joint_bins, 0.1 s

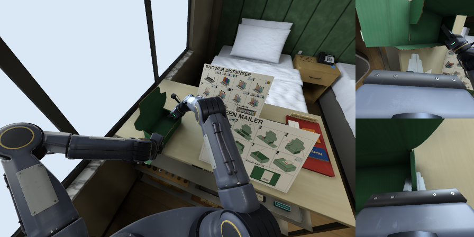R joints -7 73 -26 53 56 42 -88, 730 -109 24, 41 49 -77, 76 -65 -1, 9. L joints 15 59 52 120 59 -51 -16, 473 -20 94, 55 -32 -77, 58 -52 63, 0. Torso joints 535. Base. Head -12 47. Camera 51 -17 728, 67 -14 -73, -21 -98 0

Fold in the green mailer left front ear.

128 128 128 128 128 128 128 0 139 140 123 129 102 135 136 0 128 128 128 128 128 128
